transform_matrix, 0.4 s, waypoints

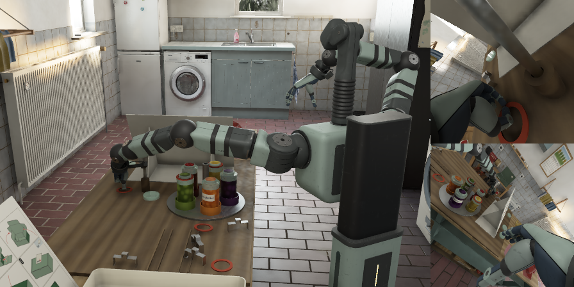R 354 -58 333, 0 -1 -100, 63 78 -1, 81, tips 13 -10 103, 18 89 104, 3 90 105, -11 90 102. L 563 585 20, 1 0 -100, -99 13 -1, 0, tips 14 -29 91, 16 -45 92, 5 -37 56, -8 -35 50. Base. Camera -1021 919 720, 87 -39 -31, -41 -91 0
right matrix: -0.775 0.632 -0.004 0.354 0.632 0.775 -0.005 -0.058 -0.001 -0.007 -1.000 0.333; gripper: 0.081; thumb: 0.013 -0.010 0.103; index: 0.018 0.089 0.104; middle: 0.003 0.090 0.105; ring: -0.011 0.090 0.102
left matrix: -0.126 -0.992 0.006 0.563 -0.992 0.126 -0.003 0.585 0.002 -0.007 -1.000 0.020; gripper: 0.000; thumb: 0.014 -0.029 0.091; index: 0.016 -0.045 0.092; middle: 0.005 -0.037 0.056; ring: -0.008 -0.035 0.050
base: 0.000 0.000 0.000

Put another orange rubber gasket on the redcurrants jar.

right matrix: -0.775 0.632 -0.003 0.353 0.632 0.775 -0.005 -0.058 -0.001 -0.005 -1.000 0.333
left matrix: -0.126 -0.992 0.005 0.564 -0.992 0.126 -0.003 0.585 0.002 -0.006 -1.000 0.035; thumb: 0.014 -0.032 0.089; index: 0.016 -0.043 0.091; middle: 0.005 -0.037 0.057
